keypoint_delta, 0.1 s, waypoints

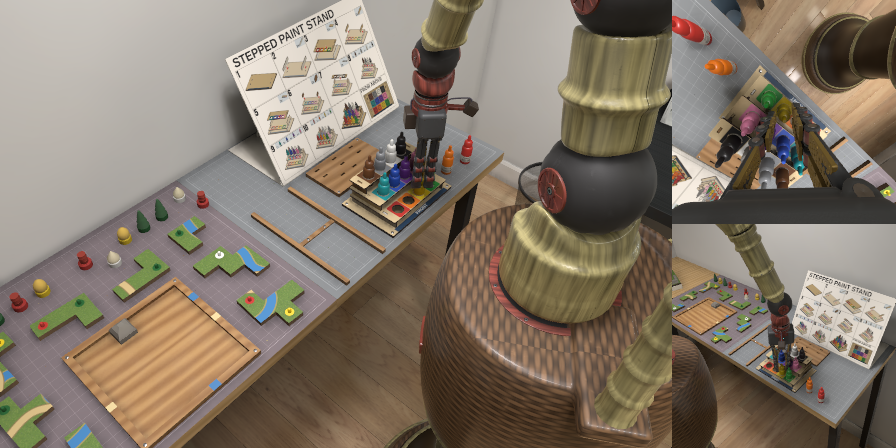R 182 841 959, 1 100 -2, 5 -2 -100, 26. Base. Camera 1722, 0 72 69, 100 0 0

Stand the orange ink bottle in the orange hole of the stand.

R501470501500499502500499502 B500500500
